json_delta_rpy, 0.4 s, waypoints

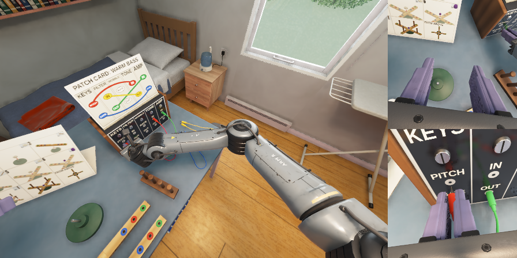R 667 86 109, 78 30 -55, 35 -93 0, 11. L 459 328 355, 64 -8 -77, -12 -99 0, 50. Base. Camera 224 -36 688, 51 -29 -81, -49 -87 0

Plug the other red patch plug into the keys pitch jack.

{"right": {"position": {"x": 1.7, "y": 0.7, "z": 0.5}, "rotation": {"roll": 0.1, "pitch": 0.0, "yaw": 0.1}, "grip": 0.00}, "left": {"position": {"x": 0.2, "y": -0.2, "z": 0.0}}, "base": {"forward": 0.1, "left": 0.0, "turn_left": 0.0}}
